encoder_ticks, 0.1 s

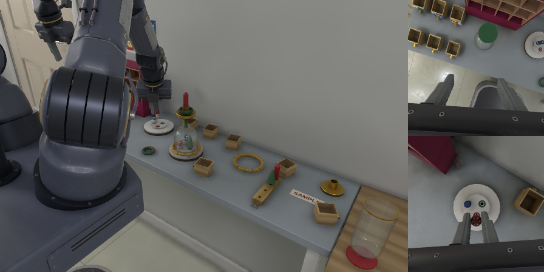R joints -45 72 -23 81 16 22 -15, 531 117 84, 27 20 -94, 59 -81 0, 17. L joints -5 1 -22 124 -29 36 14, 369 345 258, 26 6 -96, 23 -97 0, 72. Torso joints 508. Base. Camera -190 -594 556, 71 50 -50, 59 -81 3
1534,2863,1782,2968,2231,2298,1880,17,1994,2059,1792,3457,1719,2462,2205,72,508,0,0,2048

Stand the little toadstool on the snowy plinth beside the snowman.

1549,2895,1793,2959,2232,2270,1877,13,1994,2059,1792,3457,1719,2461,2204,72,508,0,0,2048
